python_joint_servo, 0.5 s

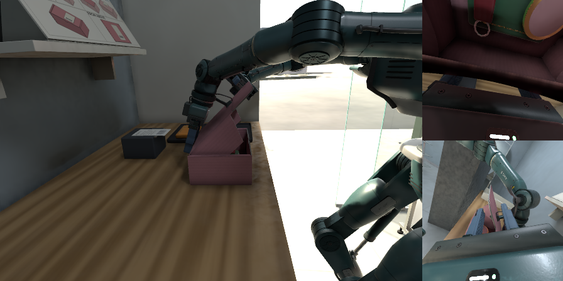R joints 85 51 -98 91 6 53 30, 486 -75 218, -4 100 0, 71 3 71, 38. L joints 97 0 -115 51 -84 65 54, 638 15 71, 31 1 -95, -4 100 0, 100. Torso joints 348. Base. Camera 481 685 303, 14 -94 -32, -99 -13 -5
right.servo_j([1.480, 0.895, -1.712, 1.591, 0.102, 0.921, 0.519])
right.gripper.move(0.038)
left.servo_j([1.697, 0.006, -1.999, 0.897, -1.463, 1.127, 0.949])
left.gripper.move(0.100)
torso.move(0.348)
base.move(0.000, 0.000, 0.000)

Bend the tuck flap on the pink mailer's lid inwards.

right.servo_j([1.483, 0.891, -1.716, 1.593, 0.108, 0.910, 0.518])
right.gripper.move(0.000)
left.servo_j([1.697, 0.007, -2.002, 0.901, -1.467, 1.122, 0.953])
